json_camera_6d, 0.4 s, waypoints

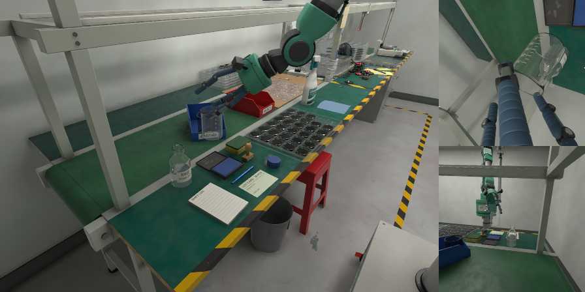R -36 -133 750, -80 42 42, 57 75 33, 80. Camera 521, -1 -85 -52
{"arm": {"position": [-0.036, -0.133, 0.750], "rotation": [0.179, -0.507, 0.843, 0.568, 0.753, 0.332], "gripper": 0.080}}

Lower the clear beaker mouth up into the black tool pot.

{"arm": {"position": [-0.063, -0.200, 0.878], "rotation": [0.363, -0.484, 0.796, 0.541, 0.805, 0.242], "gripper": 0.077}}
